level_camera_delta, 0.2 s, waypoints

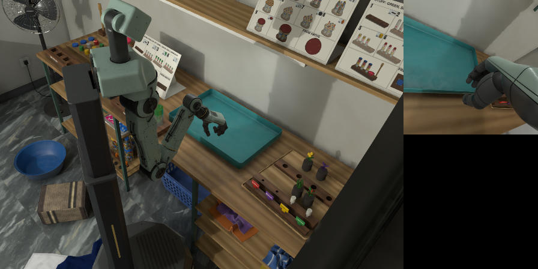R 98 1229 1355, -1 100 1, 95 1 31, 33, tips 20 30 149, 31 83 150, 8 82 150, -14 48 80. Base. Camera 1400, 2 68 74, 100 -3 0

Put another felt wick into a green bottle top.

R525502480499506499500t500500501i500500500m500500500r500500500 B500500500
